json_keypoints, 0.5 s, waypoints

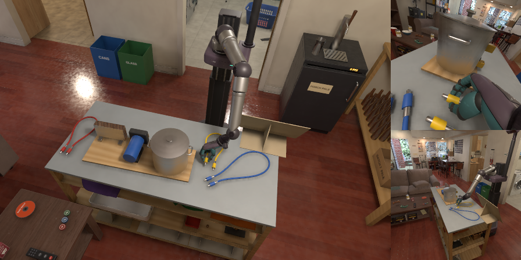R 662 68 39, 37 -3 -93, 3 -100 5, 15, tips 15 32 124, 24 61 125, 7 62 125, -10 41 57, -22 42 51. Base. Camera 1568 188 1325, -65 -14 -75, -26 96 4
{"arm": {"points": [617.9, 72.0, 150.8, 661.8, 85.2, 38.5, 663.0, 50.5, 40.3], "thumb": [15.4, 31.9, 123.8], "index": [23.9, 61.2, 125.3], "middle": [6.6, 62.1, 125.1], "ring": [-10.2, 41.3, 56.6], "little": [-21.7, 41.7, 51.2]}, "base": [0.0, 0.0, 0.000]}

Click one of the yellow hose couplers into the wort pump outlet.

{"arm": {"points": [514.3, 5.9, 167.7, 551.2, 26.7, 54.9, 552.1, 6.6, 53.3], "thumb": [17.9, 59.3, 112.9], "index": [21.0, 46.6, 119.8], "middle": [5.1, 48.6, 118.6], "ring": [-9.9, 42.6, 55.8], "little": [-21.2, 41.2, 51.5]}, "base": [0.0, 0.2, 0.000]}
